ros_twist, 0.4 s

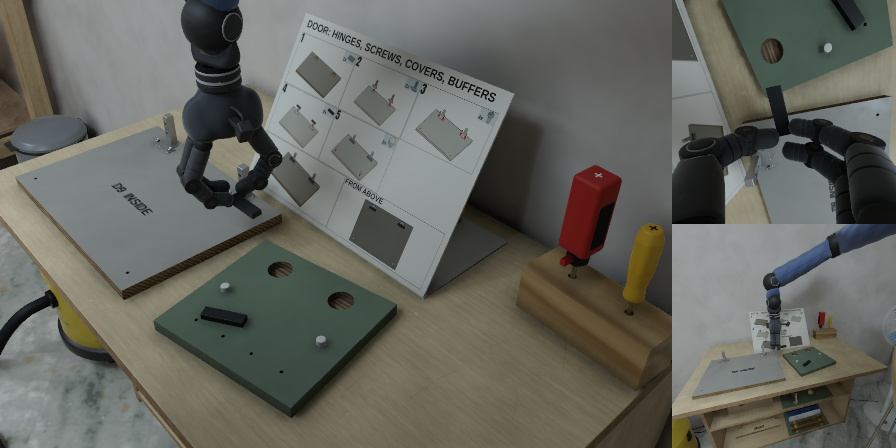R 689 -149 89, 0 0 -100, -72 70 0, 7, tips 0 -17 159, 15 15 161, -15 9 159. Base. Camera -70 -588 662, 76 28 -59, 33 -94 -1

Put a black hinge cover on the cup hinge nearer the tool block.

twist: {linear: {x: 0.156, y: 0.155, z: 0.022}, angular: {x: -0.01, y: 0.00, z: -0.06}}
gripper: {position: 0.000}
thumb: {thumb_x: 0.000, thumb_y: 0.000, thumb_z: 0.000}
index: {index_x: 0.000, index_y: 0.000, index_z: 0.000}
middle: {middle_x: 0.000, middle_y: 0.000, middle_z: 0.000}
cmd_vel: {linear: {x: 0.000, y: 0.000}, angular: {z: 0.000}}
